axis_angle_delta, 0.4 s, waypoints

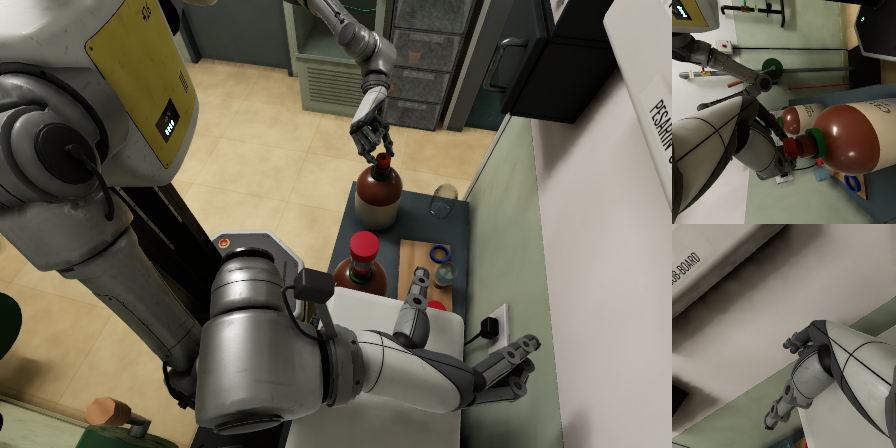R 555 -374 1128, 63 68 -37, 73 -69 -3, 104, tips 9 -10 133, 25 112 135, 7 113 135, -11 113 131. L 521 65 906, 50 -62 -60, 77 64 -2, 14, tips 15 -31 134, 18 -73 135, 7 -49 68, -11 -47 60. Base. Camera 417 -483 1474, -1 53 -85, 100 0 -2

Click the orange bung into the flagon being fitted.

right position: 0.0 0.0 0.0; rotation: 0.03 -1.00 0.03 0.1
left position: -0.1 0.0 -0.8; gripper: 0.0; thumb: 0.8 -3.7 -1.6; index: 0.4 3.7 -1.7; middle: 0.0 0.0 0.0; ring: 0.0 0.1 0.0
base: 0.0 0.0 0.0
